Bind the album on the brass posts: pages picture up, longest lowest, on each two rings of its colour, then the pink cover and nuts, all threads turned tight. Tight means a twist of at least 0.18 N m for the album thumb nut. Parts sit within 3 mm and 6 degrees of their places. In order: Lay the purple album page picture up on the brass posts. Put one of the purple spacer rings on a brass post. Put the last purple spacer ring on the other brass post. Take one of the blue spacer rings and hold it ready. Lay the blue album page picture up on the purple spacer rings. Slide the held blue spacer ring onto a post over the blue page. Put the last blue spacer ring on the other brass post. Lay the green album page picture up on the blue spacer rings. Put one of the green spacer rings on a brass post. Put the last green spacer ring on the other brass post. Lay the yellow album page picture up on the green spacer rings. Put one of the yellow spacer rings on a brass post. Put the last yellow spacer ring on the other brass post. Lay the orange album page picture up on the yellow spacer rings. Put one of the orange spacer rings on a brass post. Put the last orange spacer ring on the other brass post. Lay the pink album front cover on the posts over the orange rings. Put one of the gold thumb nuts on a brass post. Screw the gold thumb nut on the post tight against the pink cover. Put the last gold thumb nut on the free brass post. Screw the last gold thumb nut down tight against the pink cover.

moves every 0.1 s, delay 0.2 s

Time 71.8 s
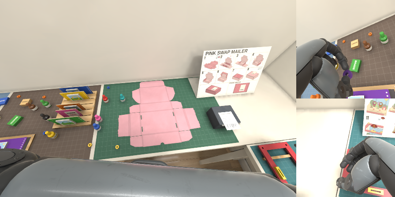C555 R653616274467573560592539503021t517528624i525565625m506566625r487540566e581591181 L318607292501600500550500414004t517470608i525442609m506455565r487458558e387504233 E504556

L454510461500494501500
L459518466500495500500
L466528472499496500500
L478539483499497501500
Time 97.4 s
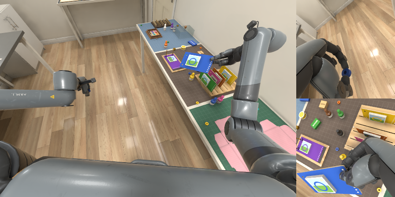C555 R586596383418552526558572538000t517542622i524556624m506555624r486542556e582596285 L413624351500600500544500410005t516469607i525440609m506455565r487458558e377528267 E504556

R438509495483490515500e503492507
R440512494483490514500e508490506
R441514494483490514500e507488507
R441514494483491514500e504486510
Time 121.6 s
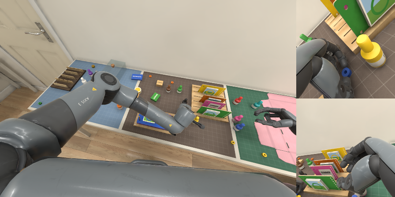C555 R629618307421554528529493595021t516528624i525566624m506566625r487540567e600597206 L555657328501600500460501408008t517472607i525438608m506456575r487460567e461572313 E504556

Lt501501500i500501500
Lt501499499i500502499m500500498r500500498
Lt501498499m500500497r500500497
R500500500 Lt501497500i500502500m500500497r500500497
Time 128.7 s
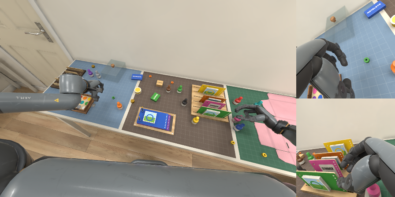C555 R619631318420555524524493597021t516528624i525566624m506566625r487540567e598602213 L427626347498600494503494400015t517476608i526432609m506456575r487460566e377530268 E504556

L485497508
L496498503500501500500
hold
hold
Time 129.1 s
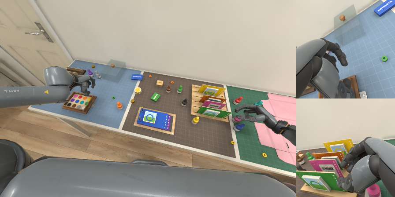C555 R619631318420555524524493597021t516528624i525566624m506566625r487540567e598602213 L416624353499600495499495400015t517476608i526432609m506456575r487460566e376528263 E504556

R493504501500499500500
R487507502
R486508503500499501500
R487509503
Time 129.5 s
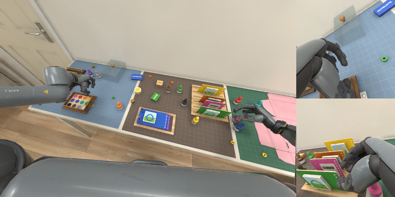C555 R617633318419555523523493597021t516528624i525566624m506566625r487540567e598602213 L416624353499600495498495400015t517476608i526432609m506456575r487460566e376528263 E504556

R487508503
R489507503
R493504502
hold
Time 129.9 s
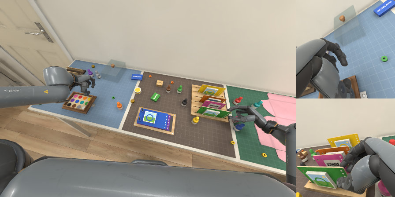C555 R611636319419554522522493597021t516528624i525566624m506566625r487540567e595604212 L416624353499600495498495400015t517476608i526432609m506456575r487460566e376528263 E504556

hold
Rt500504500i500498500m500497500
Rt500506500i500496500m500495500
Ri500496500m500495500
Rt500505500i500496500m500495500
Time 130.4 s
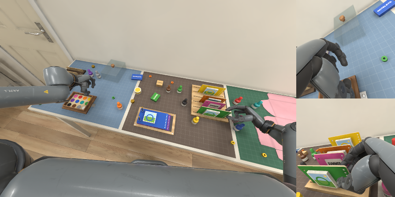C555 R610637320419554522522493597019t516529624i525565624m506565625r487540567e595605212 L416624353499600495498495400015t517476608i526432609m506456575r487460566e376528263 E504556

Rt500505500i500495500m500495500
Rt500505500i500495500m500495500
Rt500505500i500495500m500499500
Rt500505500i500495500
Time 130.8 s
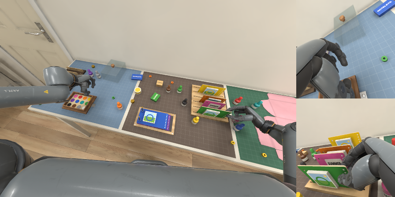C555 R610637320419554522522493597007t516536624i525560625m506559625r487540567e595604212 L416624353499600495498495400015t517476608i526432609m506456575r487460566e376528263 E504556

Rt501507497i500497498m500495497r500500499
Rt503519492i499491496m500489495r500500497
Rt504529485i499485493m500484492
Rt505530484i499483493m500483492r500500497
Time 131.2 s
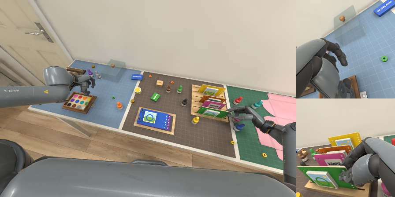C555 R610637320419554522522493597000t517541624i524557625m506557625r487540567e595604212 L416624353499600495498495400015t517476608i526432609m506456575r487460566e376528263 E504556

Rr500500497 L500500499
R501498499m500483491r500500497
R501487499r500500497
R500473499r500500497
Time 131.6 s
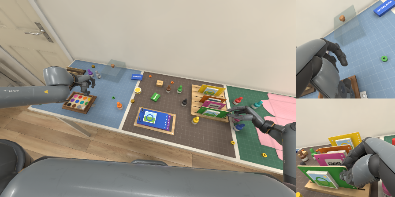C555 R610637320419554522522493597000t516543623i524556624m506556625r487540562e595605212 L416624353499600495498495400015t517476608i526432609m506456575r487460566e376528263 E504556

R500460499
R499453500499499500500i499483492r500501498
R495451501497500501500
R488456501494500502500
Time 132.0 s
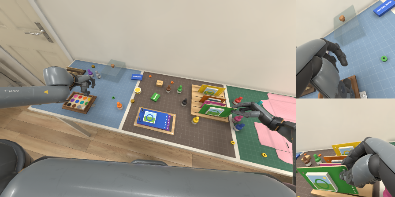C555 R610624320419554522522493597000t516543623i524556624m506555624r487540559e596602210 L416624353499600495498495400015t517476608i526432609m506456575r487460566e376528263 E504556

R468477503484501504500r500501499
R448499505473501506500
R438510506468502507500
R437512506467502507500
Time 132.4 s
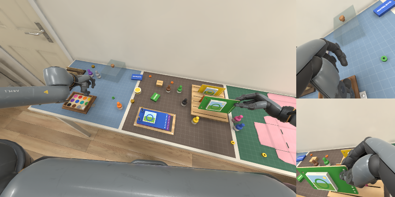C555 R601611320417555513523512597000t516543623i524556624m506555624r487542557e602596207 L416624353499600495498495400015t517476608i526432609m506456575r487460566e376528263 E504556

R437513506467502507500
R438513506467502507500
R438512506467502506500
R438512505467502506500
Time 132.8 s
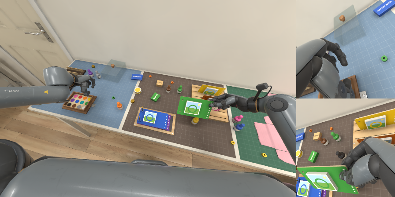C555 R573616322412547490522558578000t516543623i524556624m506555624r487542557e611589214 L416624353499600495498495400015t517476608i526432609m506456575r487460566e376528263 E504556

R438513505467503506500
R438513505467503507500
R439513504467502507500
R443514504470502506500
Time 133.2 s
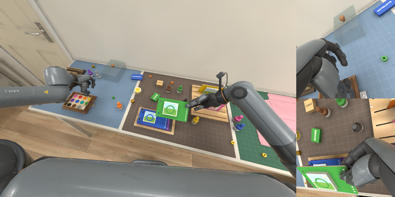C555 R546621323408530474518590540000t516543623i524556624m506555624r487542557e615590235 L416624353499600495498495400015t517476608i526432609m506456575r487460566e376528263 E504556

R460518503479501504500
R479521501489501502500
R493514499
R499505499
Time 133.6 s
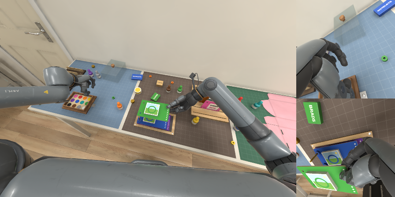C555 R526627324406512467511599504000t517543623i524556624m506555624r487542557e606597253 L416624353499600495498495400015t517476608i526432609m506456575r487460566e377528263 E504556

R500500499500500500500
hold
R500501501
R500507501502500500500
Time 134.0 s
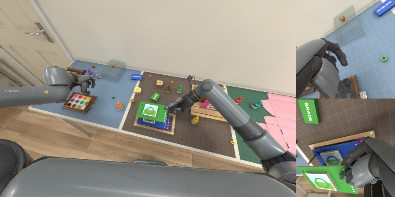C555 R525630324406511468511599502000t517543623i524556624m506555624r487542557e604598255 L416624353499600495498495400015t517476608i526432609m506456575r487460566e376528263 E504556

R499512500504499499500
R499509499
R500503500501500500500
hold
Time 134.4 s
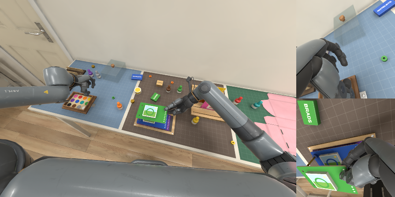C555 R524633324406513467512599505000t517543623i524556624m506555624r487542557e604599254 L416624353499600495498495400015t517476608i526432609m506456575r487460566e376528263 E504556

hold
R500504500
R501508500
R501508499
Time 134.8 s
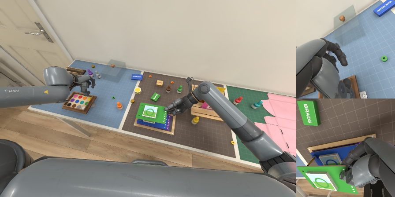C555 R525633324406513468512599505000t517543623i524556624m506555624r487542557e604599254 L416624353499600495498495400015t517476608i526432609m506456575r487460566e376528263 E504556

R500507499
R500507500
R500507500
R500506500
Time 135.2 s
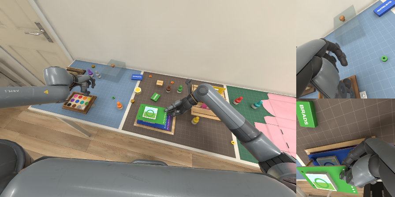C555 R525637324406513467512599505000t516543623i524556624m506555624r487542557e603599254 L416624353499600495498495400015t517476608i526432609m506456575r487460566e376528263 E504556

R500506500
hold
R500501500
hold
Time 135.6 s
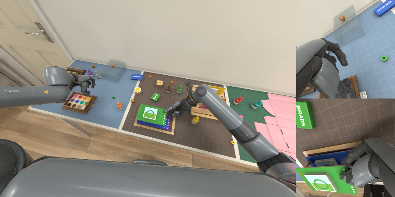C555 R525640324406513467512599505000t516543623i524556624m506555624r487542557e603600254 L416624353499600495498495400015t517476608i526432609m506456575r487460566e376528263 E504556

hold
R499502500500500497500
R499504500499500495500
R499505500498500494500
R499505500498500494500t504522489i499487494m500488493
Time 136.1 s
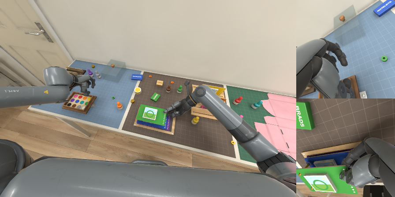C555 R525640324407514467513599505000t516543623i524556624m506555624r487542557e603600254 L416624353499600495498495400015t517476608i526432609m506456575r487460566e376528263 E504556

R499503501499500496500t501508497i500495498m500495498
R500501500500500498500t500499500i500501500m500500499
Rt500499500i500501500m500501500
Rt500499500i500502500m500501499
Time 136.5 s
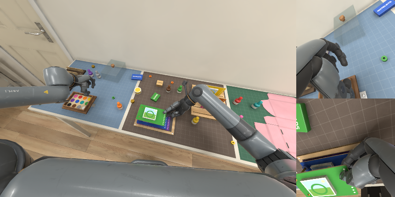C555 R524642324408521467521598503000t516542623i524556624m506557625r487542557e602599256 L416624353499600495498495400015t517476608i526432609m506456575r487460566e376528263 E504556

Rt500499500i500502500
R499499500500501499500t500498500i500502500m500502500
R498497499501503496500t501490500i501508500m500507500r500499504
R498495498501506492500t501489500r500499505
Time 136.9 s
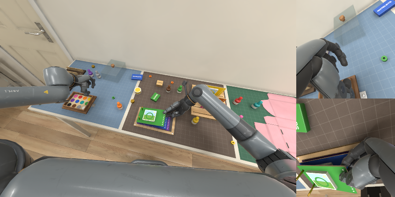C555 R524642324408522467522598504002t516540623i525559625m506558624r487542557e603599256 L416624353499600495498495400015t517476608i526432609m506456575r487460566e376528263 E504556

R497494498502509488500r500499505
R497494498503511485500t500496501r500499505
R496497497503512483500i500499500r500499505
R496501497503513482500
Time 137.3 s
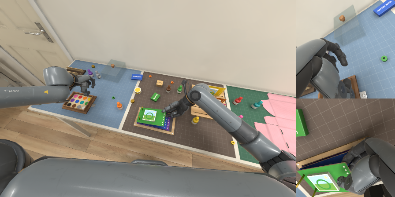C555 R523641324409535478535593503020t517529623i525567625m506565625r487541562e604598255 L416624353499600495498495400015t517476608i526432609m506456575r487460566e376528263 E504556

R495504498503514481500
R495506498503514481500
R496508499503511484500
R497508499502508488500
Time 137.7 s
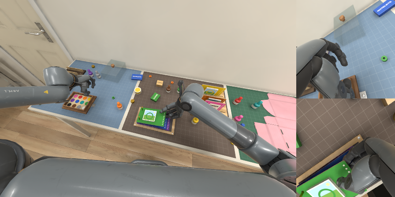C555 R522642324420560497560580498021t517528624i525566625m506565625r487540567e604598256 L416624353499600495498495400015t517476608i526432609m506456575r487460566e376528263 E504556

R499506499501505494500
hold
hold
R500500500
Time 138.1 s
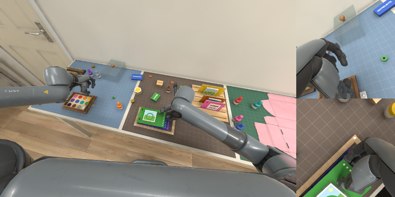C555 R522645324430571507570571493020t517528624i525566625m506565624r487540567e601600258 L416624353499600495498495400015t517476608i526432609m506456575r487460566e377528263 E504556

R501500500 L501501501500499500500
R506500499m500501500 L507508503501495500500
R511500497 L516517506501489501500
R515499497 L527527509502483501500
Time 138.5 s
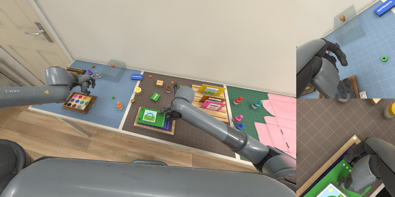C555 R522645324429570507570571493020t517528624i525566625m506565624r487540567e601600258 L416624353499600495500495400015t517476608i526432609m506456575r487460566e377528263 E504556

R516496497 L535533513503478500500
R516485497501500500500 L538537514503476500500e522531553
R517474498503498499500 L536536514502478500500
R530471501509494498500 L525531510502485500500
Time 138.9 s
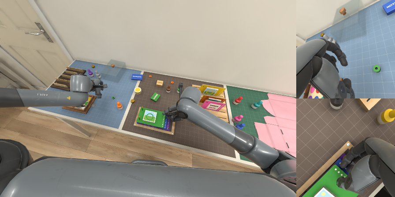C555 R527645323429570507570571493021t517528624i525566625m506566624r487540567e604598255 L426635357500600498522498403015t517476608i526432609m506456575r487460566e380536278 E504556

R545473503515490498500 L513524504501492500500
R554474502519488498500 L505513500
R556475501521488497500
R556477500521487497500
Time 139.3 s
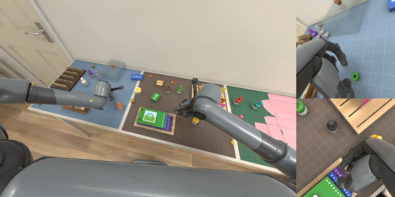C555 R543632323430571511571569512021t517528624i525566625m506566624r487540567e614590246 L438649361500600499545499411015t517476608i526432609m506456575r487460566e389548293 E504556

R555479498521487497500e511459441
R557482495523487497500e494481433
R559485492524486497500e484492433
R561489488524486497500
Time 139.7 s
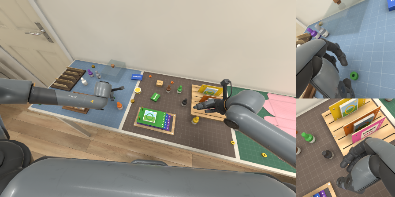C555 R567622323430569519568557546021t517528624i525566625m506566624r487540567e623571223 L438649361500600500545500411015t517476608i526432609m506456575r487460566e389549293 E504556

R562492487524487497500
R557496489522488497500
R552498492520489497500e490499482
R552500493520489496500e482531490
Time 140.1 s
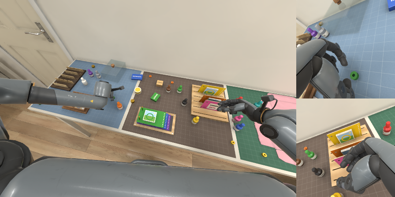C555 R592617319427563526556533576021t517528624i525566625m506566624r487540567e617565199 L438649361500600500545500411015t517476608i526432609m506456575r487460566e389549294 E504556

R554503492521488496500e477553499
R549504492520487497500 L500500500
R538504494516489498500
R524502497511493498500
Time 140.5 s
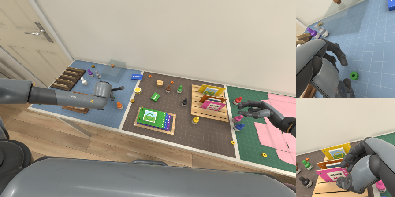C555 R615618316425558532543506590021t517528624i525566625m506566624r487540567e610575194 L438649361500600500545500411015t517476608i526432609m506456575r487460566e389549294 E504556

R511501498506497499500
hold
hold
hold
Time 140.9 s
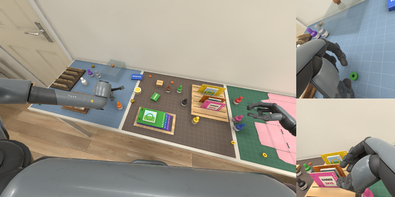C555 R623618314423554533535492594021t517528624i525566625m506566624r487540567e606587200 L438649361500600500545500411015t517476608i526432609m506456575r487460566e389549293 E504556

L500507500
L500515501
L500518500
L499516500e505509504
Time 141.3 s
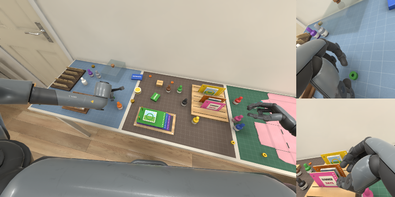C555 R623618314423554533535492594021t517528624i525566625m506566624r487540567e606587200 L438650361500600500545500411015t517476608i526432609m506456575r487460566e389550294 E504556

L500513500e505504505
L500509500e503503503
hold
Lt501500500
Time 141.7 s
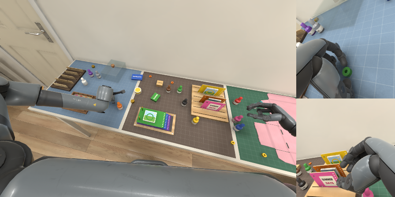C555 R624619314423554533535492594021t517528624i525566625m506566624r487540567e606587200 L438657362500600500545500411015t517476607i526432608m506456575r487460566e392553296 E504556

hold
L500503499t501495501i500504501
L500503499
Lt500496500i499504500
Li500505500
Lt500498500i500505500
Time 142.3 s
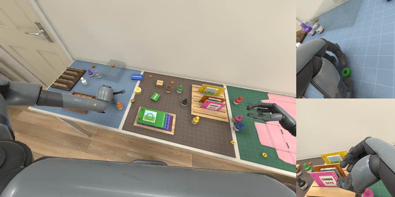C555 R623618314423554533535492594021t517528624i525566625m506566624r487540567e606587200 L438657362500600500545500411011t517473608i526435609m506456575r487460566e392554296 E504556

Lt500498500
Lt500497500i500504500
Lt500501500i500501500
Lt501499499i500502499m500500498r500500499
Li500502499m500500497r500500497
Lt501497499i500503499m500500497
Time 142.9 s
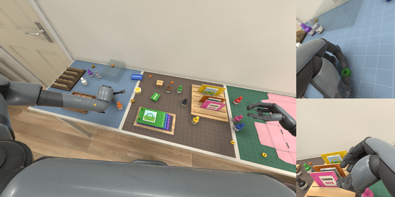C555 R623618314423554533535492594021t517528624i525566625m506566624r487540567e606587200 L438657362500600500545500411006t517470607i525440609m506456575r487460566e392554296 E504556

Lt500497500m500500497r500500497
Lm500500497r500500497
hold
Lm500500497r500500497
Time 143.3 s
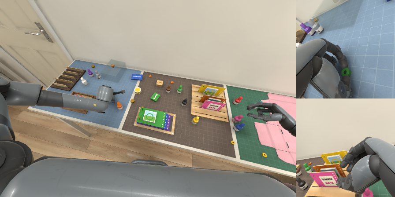C555 R623618314423554533535492594021t517528624i525566625m506566624r487540567e606587200 L438657362500600500545500411005t518470607i525440608m506456571r487459563e392554296 E504556

L499500499
L499495499i500504499m500500497r500499498
L500485499
L500473500
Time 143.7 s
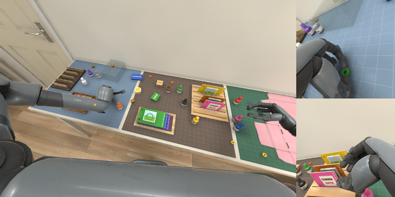C555 R623618314423554533535492594021t517528624i525566625m506566624r487540567e606587200 L438657362500600500545500411005t517470607i525440608m506456568r487459560e391554296 E504556

L505462498500503500500
L513452495500508500500
R500500500 L525451490500515500500e493473490
L539458485500523500500e495477493
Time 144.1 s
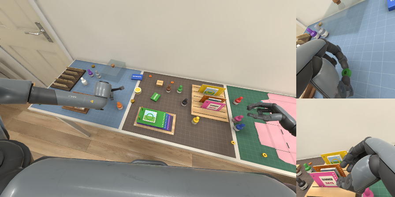C555 R623618314423554533535492594021t517528624i525566625m506566624r487540567e606587200 L438647361500600500543500410005t517470607i525440609m506456566r487459559e389548293 E504556

L549469479499529500500e500486498
L554478476499531500500e503492503
L555487474500531500500e507496509
L556496471500532499500e510501513
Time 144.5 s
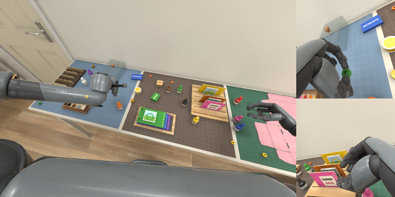C555 R623618314423554533535492594021t517528624i525566625m506566624r487540567e606587200 L454629355500600500513500401005t517470607i525440609m506456566r487458559e387539290 E504556

L554504470500531499500e513508516
L552511470500529499500e516511520
L542517475500523499500
L525522485500514500500
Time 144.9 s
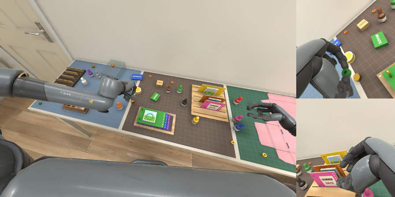C555 R623618314423554533535492594021t517528624i525566625m506566624r487540567e606587200 L478626343500600500466500406005t517470607i525440609m506456566r487458559e391539295 E504556

L511519493499506500500
L503509498499502499500
hold
hold
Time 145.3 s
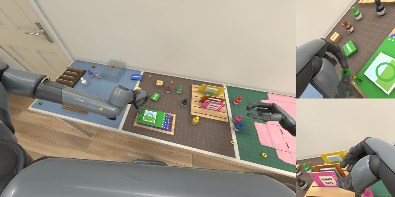C555 R623619314423554533535492594021t517528624i525566625m506566624r487540567e606587200 L490635335499600500445500416005t517470607i525440609m506456566r487458559e397546301 E504556

hold
hold
L499505500501500500500
L498509500
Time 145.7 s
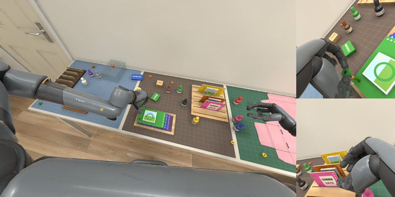C555 R623619314423554533535492594021t517528624i525566625m506566624r487540567e606587200 L491635335500600500445500417005t517470607i525440609m506456566r487458559e397546301 E504556

L498509500501500499500
L499508500
L500510500
L501513500
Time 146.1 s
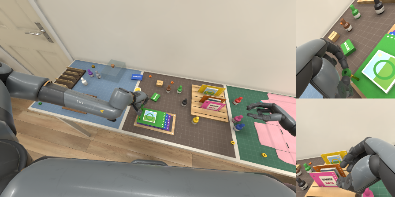C555 R623619314423554533535492594021t517528624i525566625m506566624r487540567e606587200 L490638335501600501445501417005t517470607i525440609m506456566r487458559e396548301 E504556

L500518500
L499521500e505514502
L500518500t501496499i500504499r500499499e506511503
L500513500t501497499i500503499
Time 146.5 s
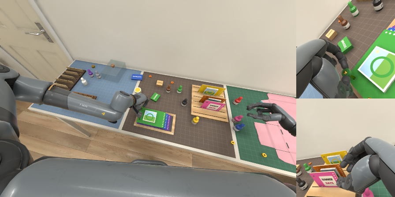C555 R623619314423554533535492594021t517528624i525566625m506566624r487540567e606587200 L490642335501600501445501417005t517470607i525441608m506456566r487458559e397553301 E504556

Lt500499500i500501500r500501500
Lt500501500i500499500r500501501
L500500500t500502500i500498500
Lt500502500
